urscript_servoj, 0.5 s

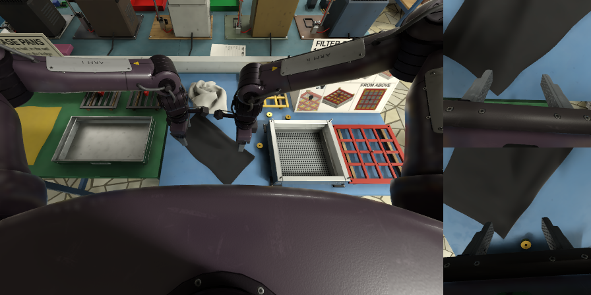R joints 99 20 -122 104 -60 2 85, 422 -71 88, 0 0 -100, 100 -5 0, 76. L joints 91 36 -112 103 -69 -4 63, 445 145 89, 1 0 -100, -100 6 -1, 76. Torso joints 839. Base. Camera 118 2 668, 42 0 -91, 1 -100 0
servoj([1.7337, 0.3544, -2.1321, 1.8145, -1.0444, 0.0329, 1.4790]) # right
rq_move(80) # right
servoj([1.5954, 0.6201, -1.9587, 1.7976, -1.1988, -0.0727, 1.1064]) # left
rq_move(79) # left
set_torso([0.839])
set_base([0.000, 0.000, 0.0000])

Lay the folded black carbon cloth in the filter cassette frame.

servoj([1.7801, 0.0623, -2.2489, 1.5212, -0.9114, 0.2417, 0.7149]) # right
servoj([1.5082, 0.5580, -1.8991, 1.9805, -1.2554, -0.1977, 2.1549]) # left
set_base([0.000, 0.000, -0.0001])
